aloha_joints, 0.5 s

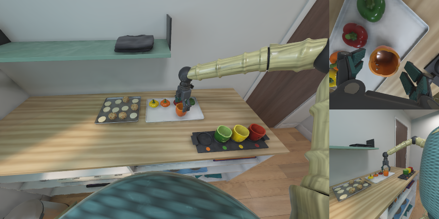R joints 117 23 57 105 -70 -64 126, 701 0 911, 0 -1 -100, -83 -55 0, 97. Torso joints 586. Base. Head 11 45. Camera 130 15 1437, 69 13 -71, 19 -98 0
[2.045, 0.401, 0.989, 1.831, -1.215, -1.123, 2.205, 0.87, 0.586, 0.000, 0.000, 0.000, 0.188, 0.793]

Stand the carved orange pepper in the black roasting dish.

[2.007, 0.394, 0.972, 1.831, -1.256, -1.093, 2.207, 0.87, 0.587, 0.000, 0.000, 0.000, 0.188, 0.793]
